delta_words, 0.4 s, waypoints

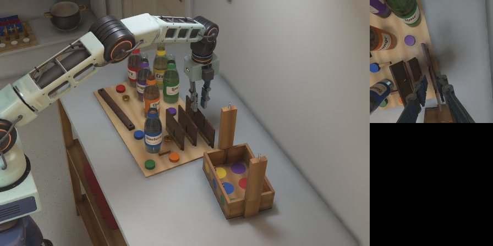R 77 1187 1378, 0 100 0, 88 1 47, 23. Base. Camera 1309, 2 68 73, 100 -3 0

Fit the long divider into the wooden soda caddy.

R down 28 tipaway 0 B500500500
